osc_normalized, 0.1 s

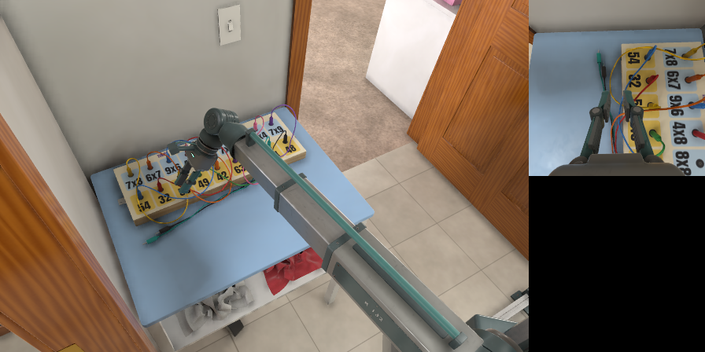R 729 -415 125, 45 39 -80, 66 -75 0, 21. Base. Camera 378 222 1030, 11 -62 -78, -98 -20 2

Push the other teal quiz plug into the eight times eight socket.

[0.042, 0.114, -0.074, 0.066, -0.077, 0.021, 0.57, 0.000, 0.000, 0.000]
